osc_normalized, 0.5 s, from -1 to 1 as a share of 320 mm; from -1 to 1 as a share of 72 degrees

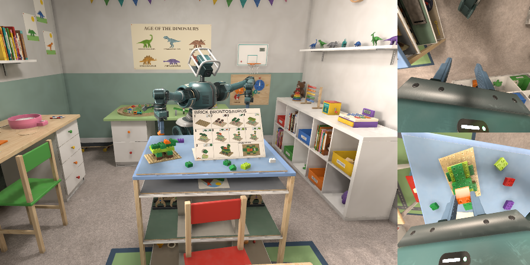R 391 -698 174, -1 1 -100, -93 36 1, 30. L 327 251 131, -1 0 -100, -47 88 0, 54. Base. Camera 1473 -1459 584, -68 67 -31, 70 71 0

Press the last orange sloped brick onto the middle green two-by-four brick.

[0.002, -0.005, -0.122, -0.003, -0.005, 0.022, 1.00, 0.000, 0.000, 0.000, 0.000, 0.000, 0.000, 0.01, 0.000, 0.000, 0.000]
